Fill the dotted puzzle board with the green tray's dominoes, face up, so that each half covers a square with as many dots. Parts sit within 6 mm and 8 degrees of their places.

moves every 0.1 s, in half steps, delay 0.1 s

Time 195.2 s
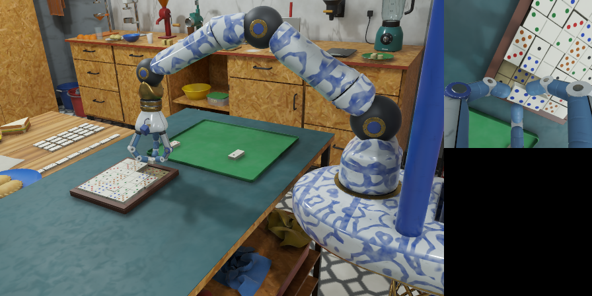C525 R446617497492599486414500552027t500480631i520509632m480510633e526526487

R498514493
hold
hold
R500498500
R500500500
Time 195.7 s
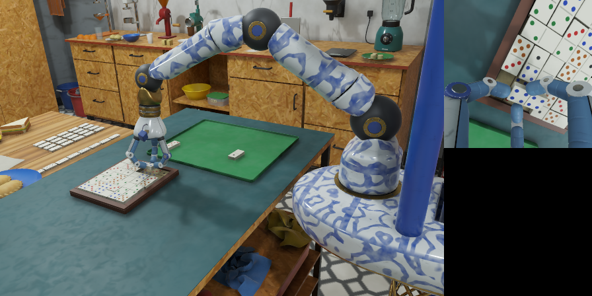C525 R446619496492599486414500552027t500480631i520509632m480510633e525527486

R499508502503502505500
R499518502504504508500
R499520502
R498518499
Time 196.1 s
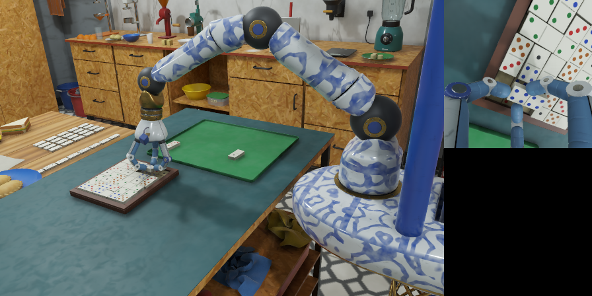C525 R446622496488599488415497553027t500480631i520509632m480510633e525527486

R496514499
R495508496
Rt500498500i497501498m503500498
R498500499t500495501i501503500m500502499
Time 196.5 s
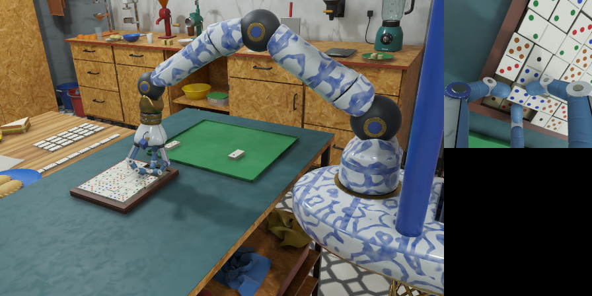C525 R445625495488599488415496553027t500480631i520509632m480510633e524528486

Rt500494502i503504501m497504500
Ri504504500
Ri503502501
Rt500499500
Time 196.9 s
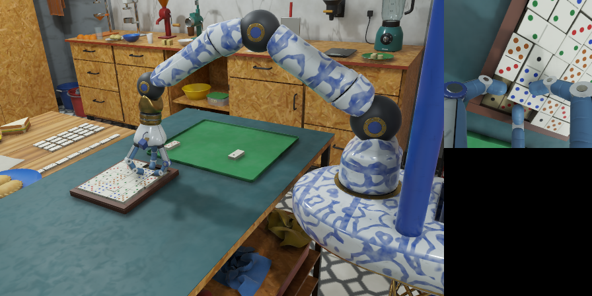C525 R445625496488599488415496553036t500474633i523513632m478513633e524528486

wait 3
R500492500
R500484500
R501470504500506500500
R502460515501514498500
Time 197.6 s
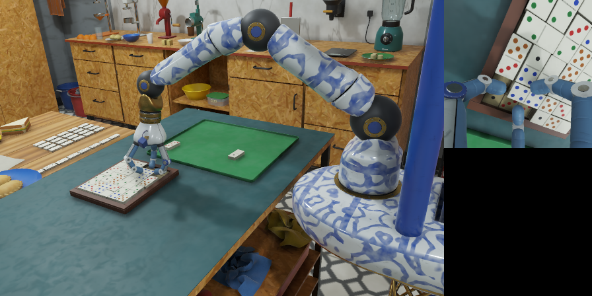C525 R445623495488599488415496553038t500473633i524514633m477514633e524528486

R506466535500532494500
R507480559499554489500
R510494581498578487500
R511502598498592487500
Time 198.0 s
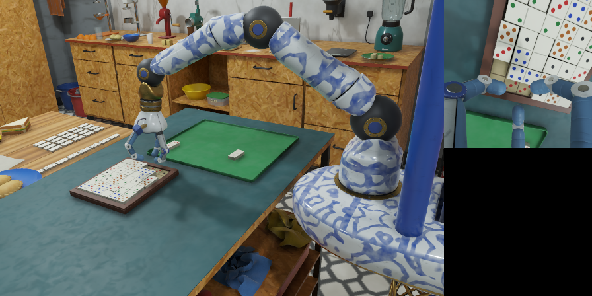C525 R445617503490599490430500572038t500473633i524514633m477514633e525527486

R513506605500600485500
R514506607500602485500
R513506605502602488500
R514508603506598489500
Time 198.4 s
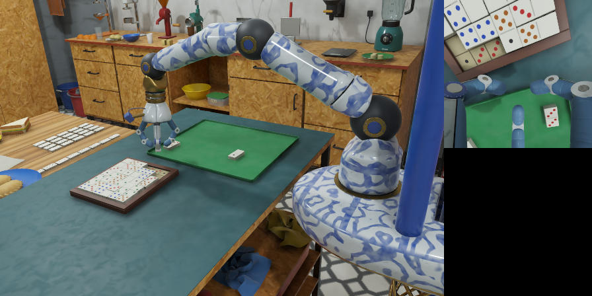C525 R449617528496600495505505600038t500473633i524514633m477514633e520538493

R510512587507584492500
R508518568506566495500
R506520542503540497500
R504520522503520499500
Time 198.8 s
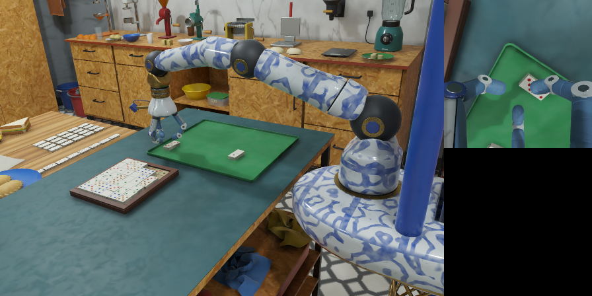C525 R450620543499600499554501584038t500473633i524514633m477514633e518548499

R500512508
hold
R500500500500500500500
hold
hold
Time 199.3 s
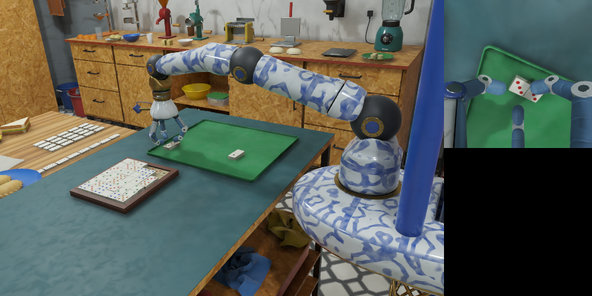C525 R451623546500600500562500578038t500473633i524514633m477514633e517552500

R500508500
R500518500
R500522500
R501518498t500503500i497498500m502498500
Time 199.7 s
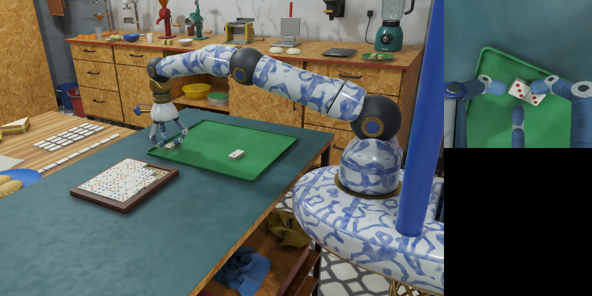C525 R451625546500600500562500579038t500473633i524514633m477514633e517552501

R501512498t500506500i495497500m504497500
R500508500m504497500
Ri496498499m504498500
Rt500499499i497499498m502499499
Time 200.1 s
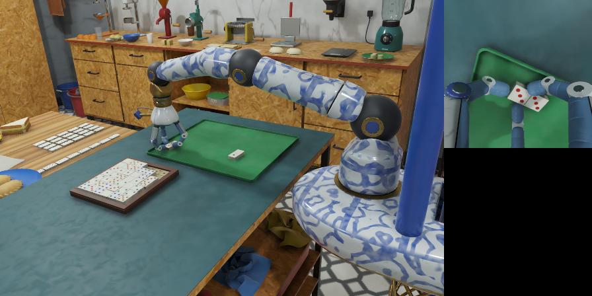C525 R451628546500600500562500579029t500479633i520511633m480511633e517553500

R500500500t500500498i495498497m505498497
hold
Ri495498497
R500500500
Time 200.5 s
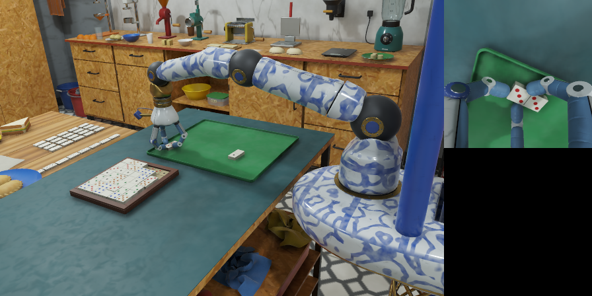C525 R451628546500600500562500579028t500479631i520510633m480510632e517553500

hold
hold
R500494500
R501486498500498500500
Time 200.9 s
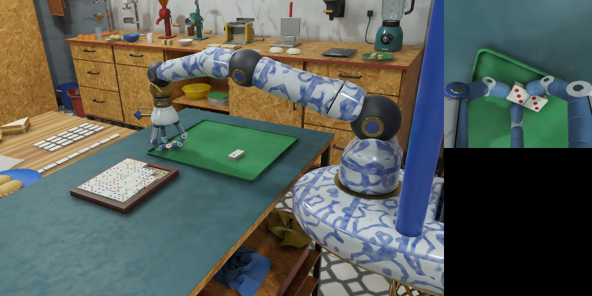C525 R451628546500600500562500579028t500479631i520509632m480510632e517553500

R501470496499494502500
R500456487499486502500
R499454468499466502500
R497464449499444502500
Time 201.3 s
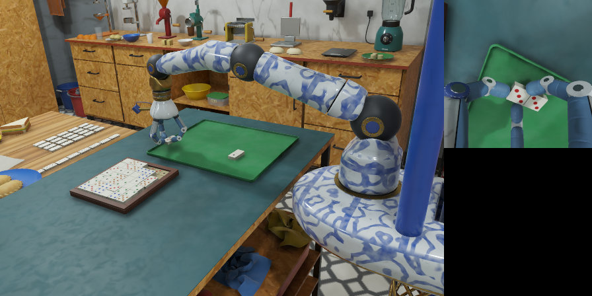C525 R451621544499600500555501583028t500479631i520509632m480510632e518549500

R497476430501422504500
R497486415500408506500
R498488407502400507500
R497490405505396506500
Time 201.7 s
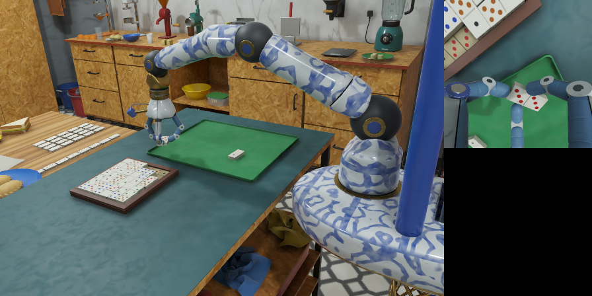C525 R450617529496600499499501600028t500479631i520509632m480510632e521536492

R498490407505398506500
R497492411505402506500
R497502424505416506500
R498514441503432505500
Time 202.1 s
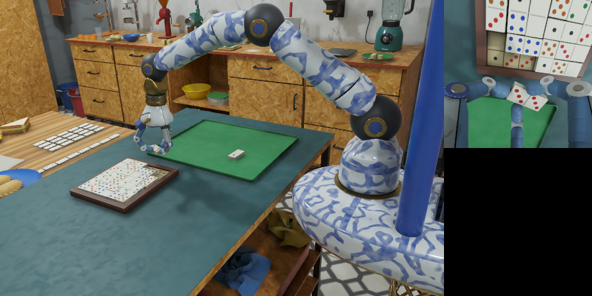C525 R449615509492600499432495573028t500479631i520509632m480510632e526525485

R499522464501458503500
R499524483500480500500
R500516494500492500500
R501506498
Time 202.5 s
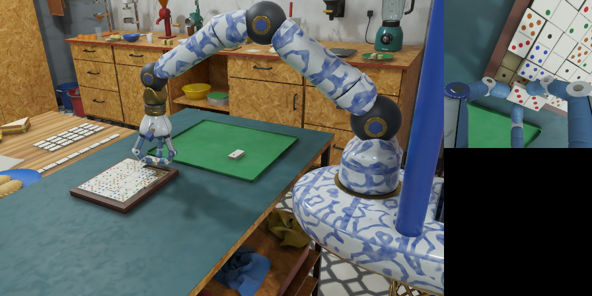C525 R449620502491600498414493551028t500479631i520509632m480510632e526524483

hold
hold
R497508501503502503500
R496516499506502506500
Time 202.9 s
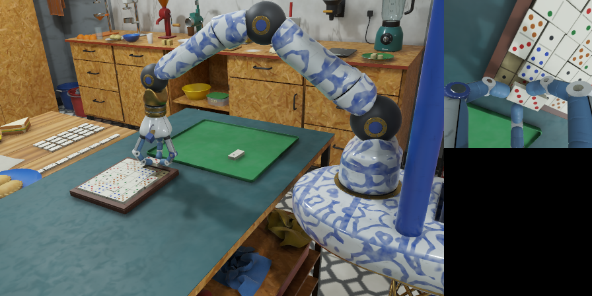C525 R449620502490599498414492551028t500479631i520509632m480510632e527524483

R497516497
R498514499
R499512502
R500508500
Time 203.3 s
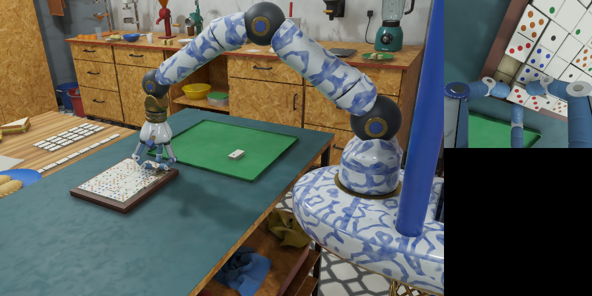C525 R448624502488599501415489552028t500479631i520509632m480510632e526524482

Rt500499501i497500499m503500499
R500500500t500496502i501502500m499502500
Rt500494502i503504500m497503500
Ri504504500m497504500
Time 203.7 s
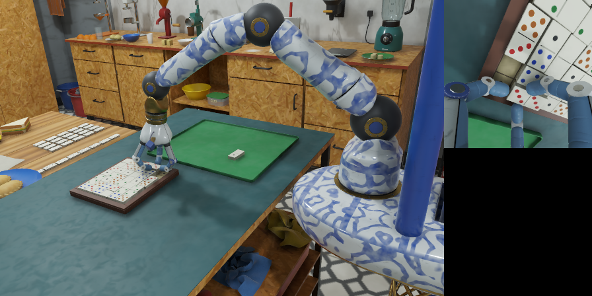C525 R448624502488599501415489552031t500476632i521511632m479511632e526524482

hold
Rm499501500
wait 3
R500492500
R502484501
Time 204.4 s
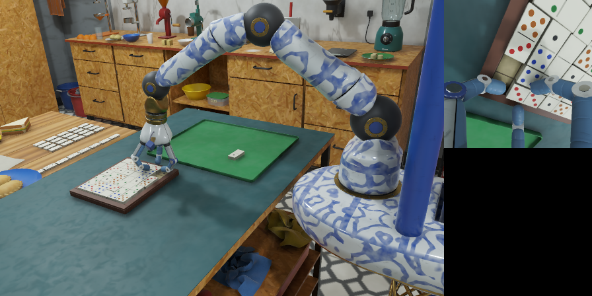C525 R448624502488599501415489552038t500473633i524514632m477514632e526524482

R508470502500502500500
R518462508500506500500
R544468520499512497500
R571480533497520495500
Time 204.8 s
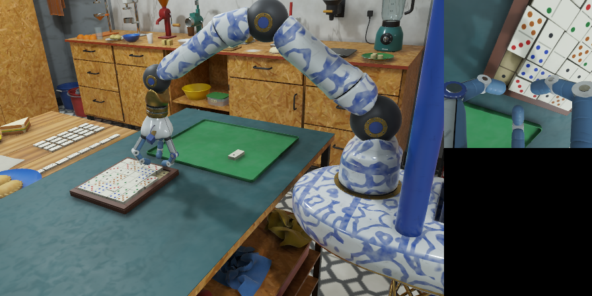C525 R450619502487599501416489553038t500473633i524514632m477513632e528521482

R599492544495528494500
R618502552496534492500
R629506557496538492500
R630506560497538491500
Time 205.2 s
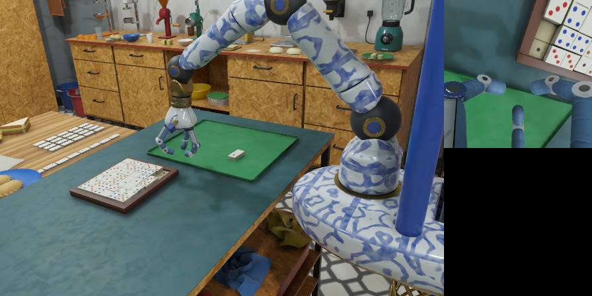C525 R470617511491600501428493569038t500473633i524514632m477513632e539512483

R631506558497538491500
R625508556497536491500
R608512549499530491500
R585518537500524492500
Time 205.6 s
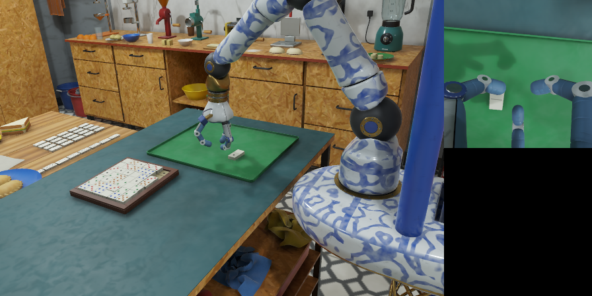C525 R497618524496600500449498586038t500473633i524514632m477513632e551505485

R552520523500516494500
R526520512
R509514505501502498500
hold
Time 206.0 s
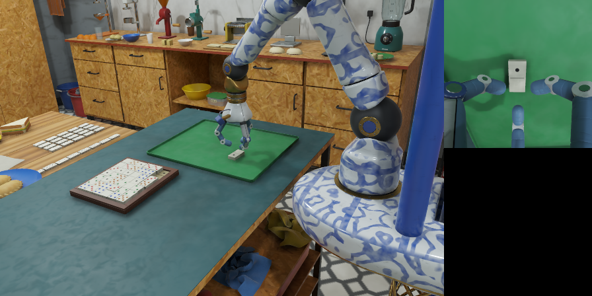C525 R510622530500600500460500592038t500473633i524514632m477513632e553505487

hold
R500498500
R500500500
R500508500
R500516500499500502500
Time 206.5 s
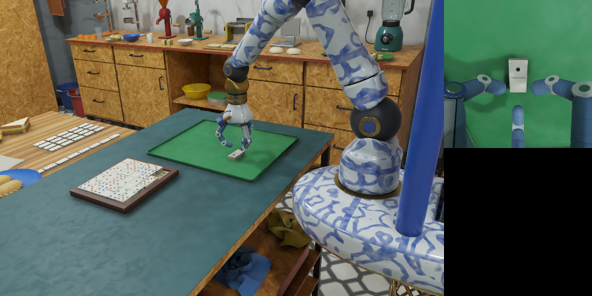C525 R510623530500600500460500592038t500473633i524514632m477513632e553505488

R500518500
R500518500t500504500i498499500m502499500
R500514500t500506500i496498500m504498500
R500508500
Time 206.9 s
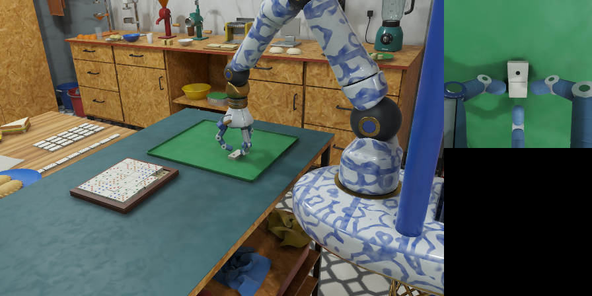C525 R510627530499600500460500592037t500474633i524513632m477513632e551506489

Rt500504500i496498500m504497500
Rt500498500i499499500m500499500
Rt500500498i497497498m502498498
Rt500501498i496497497m503498498
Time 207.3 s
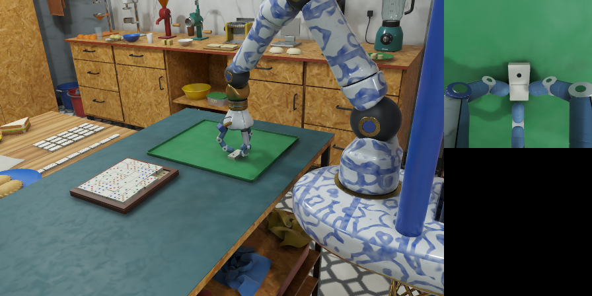C525 R510628530499600500460500592030t500477633i521512633m481511632e551507490

Rt500504498i495497497m504498498
R500500500
Ri496496498
hold
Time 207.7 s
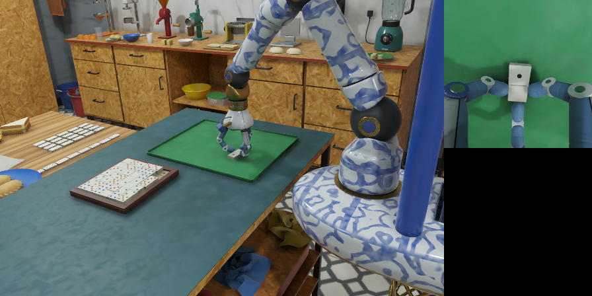C525 R510628530499600500460500592027t500477632i519513632m484509631e551507490

Ri497495498
R500496500
R500488500
R498476499500496500500
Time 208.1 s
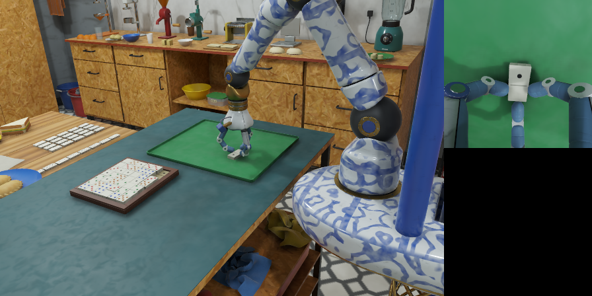C525 R510627530499600500460500592026t500477633i519513632m484509630e551506489

R491468495500486500500
R479470487500464500500
R465476478499442502500
R451480470499420502500
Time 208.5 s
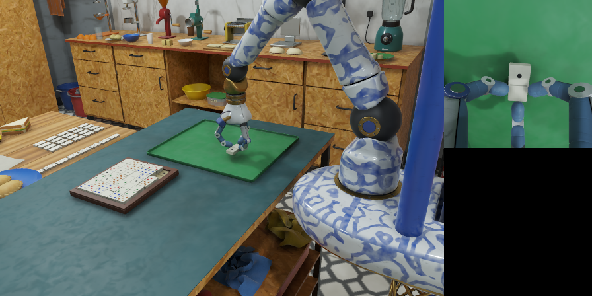C525 R508622529499600500449499586026t500477633i519513632m484509630e553505487

R441480462501404503500
R435484459501396504500
R435488459501394504500
R435492461503394505500i497494498
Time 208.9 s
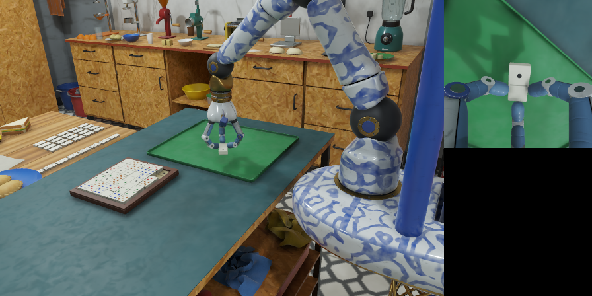C525 R496618521498600500406498535026t500477633i519513632m484509630e552505487

R435494459503394505500
R435494459503392505500
R435494459503392505500
R435494459505394506500
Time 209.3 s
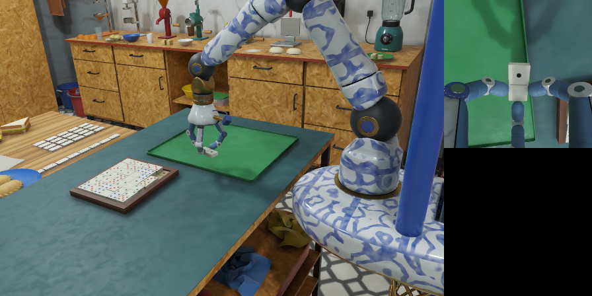C525 R482616512495600499410495458026t500477633i520512633m485509630e549508490

R435494459506394506500
R435494459506394506500
R435496461507394504500
R435502461507394504500
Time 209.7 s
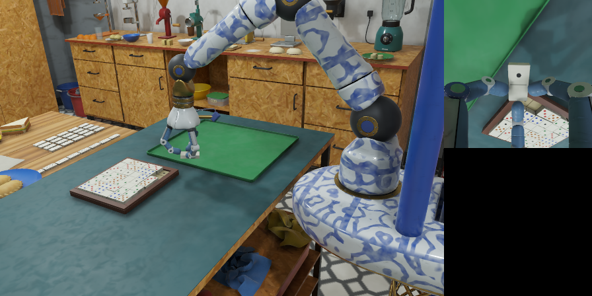C525 R468615503493600499467496406026t500477633i520512633m485509630e543513493

R439508462506398506500
R448510467506414506500
R460512475505432506500
R474516483503458503500
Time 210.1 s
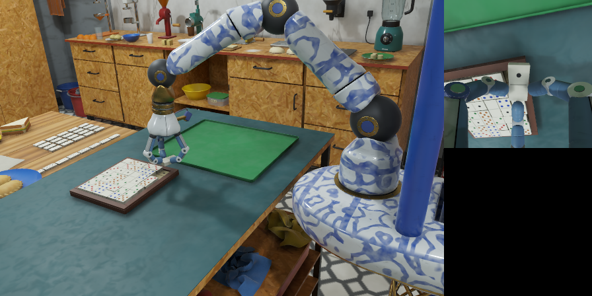C525 R454616494491600498544502410026t500477633i520512633m485509630e534523497

R488516492501478503500
R497510497
hold
R500500500
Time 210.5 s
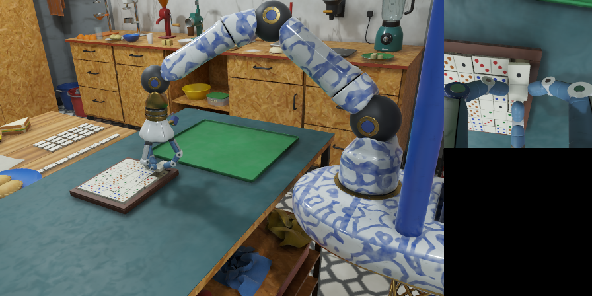C525 R451619492490599498557504418026t500477633i520512633m485509630e532525497

hold
R500500500
R498506499501506498500
R494514498499512497500
R494516498
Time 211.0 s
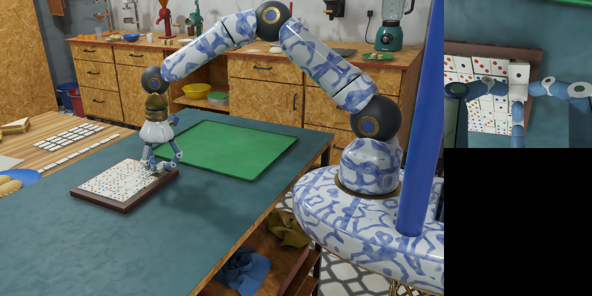C525 R451620492490600498556503417026t500477633i520512633m485509630e532525497

R498516499
R501514498
R501510498t500503499i497496498
R500504500t500501499i499499499
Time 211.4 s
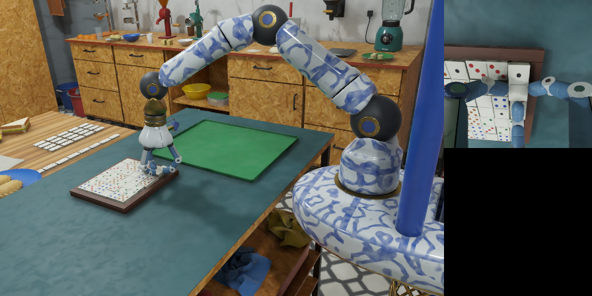C525 R450623492491600497552502415026t500477633i520512633m485509630e530527497

Rt500499500i501500500
R500500500t500498500i501501500m499501500
Rt500497500i502501500m498501500
Rt500496500i503502500m494504501
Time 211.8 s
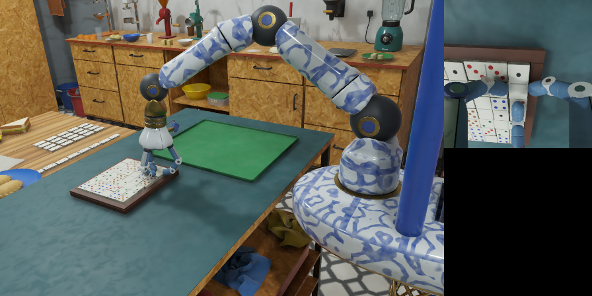C525 R450624492491600497552503415028t500476633i521512633m484509630e530527497

Rm494504502
Rm494503502
Ri501500500
Rm498501501
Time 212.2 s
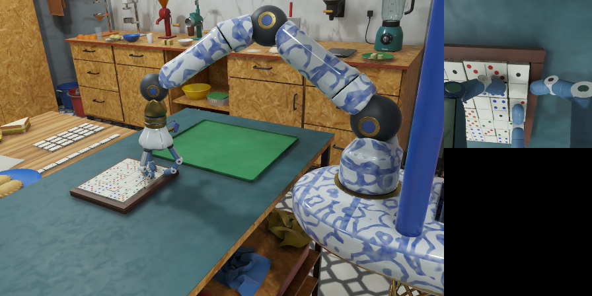C525 R450624492491600497552503415037t500473633i523514633m478513632e530527497

hold
hold
R500492500
R500482500
R504466499
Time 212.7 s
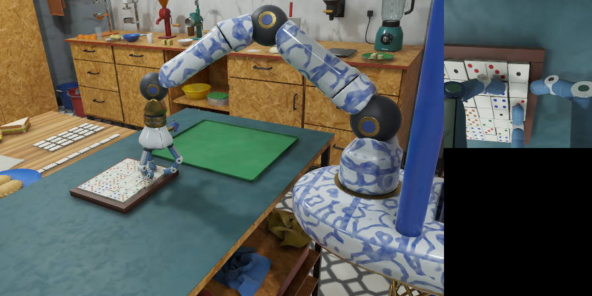C525 R450623492491600497552503415038t500472633i524514633m477513633e530527497

R511450497501500498500
R530434493501500496500
R547426490500502494500t500498500i502501500m498502500
R563414486500502492500t500494502i507504503m493504503
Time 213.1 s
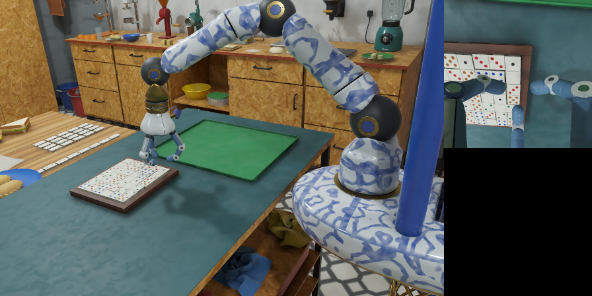C525 R455611491492600498552502415038t500472633i524514633m477513633e534521495

R571406482503500490500t500491507i511506510m488507510
R568416484503500490500t500484513i514508513m485508513
R556436488500500492500t500482511i515509510m484509510
R535468494500500494500t500480507i515509505m485509505
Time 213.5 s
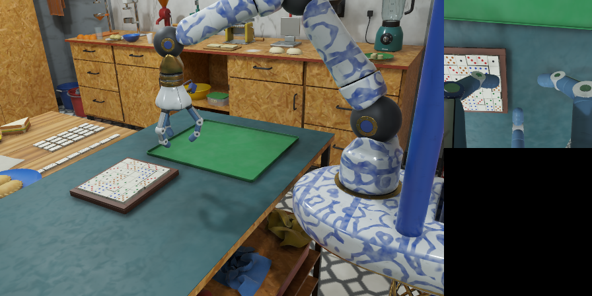C525 R469594488497600500552501415068t500459643i537521644m463521644e547509490

R518492497t500481502i515509501m485509501
R505502497t500481500i516509500m484509500
Rt500482499i516509500m484509500
Rt500483500i516509500m484509500
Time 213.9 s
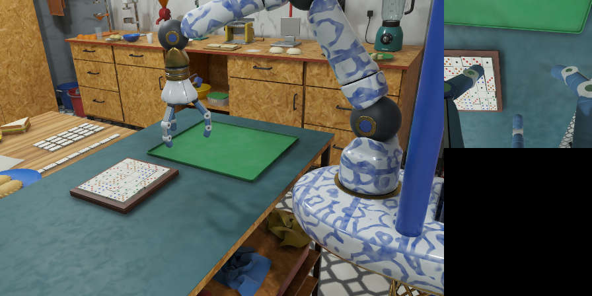C525 R472591487499600500552500415113t500435647i555532647m444532647e551506488

Ri513507499m487507499
Rt500493500
Rt500495499m497502500
Rt500498499i501501500
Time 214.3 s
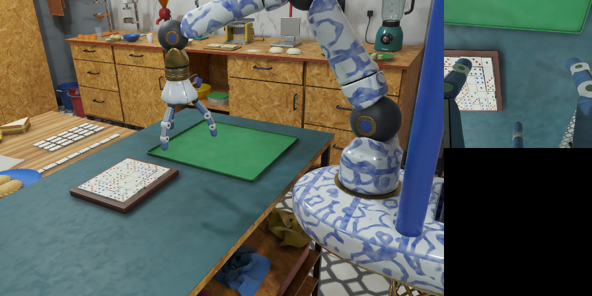C525 R472592487500600500552500415142t500419647i570540646m429541646e551506488

Rt500499500
hold
hold
hold
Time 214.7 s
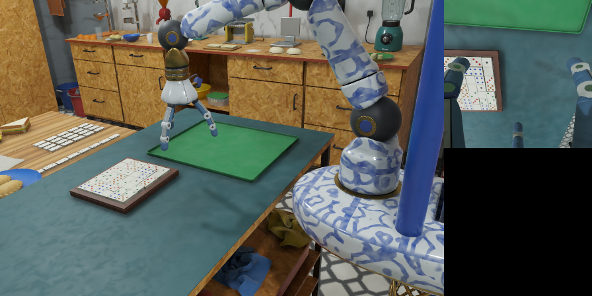C525 R472592487500600500552500415142t500418647i571541646m429541647e551506488

hold
hold
hold
hold
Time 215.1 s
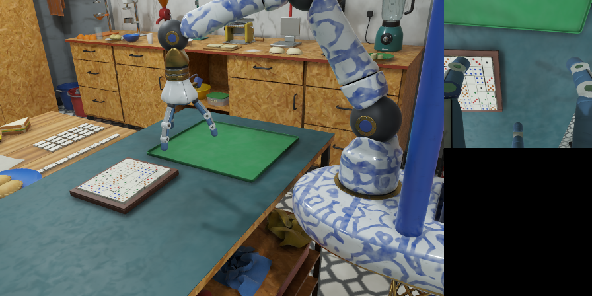C525 R472592487500600500552500415142t500418647i571541646m429541647e551506488

done
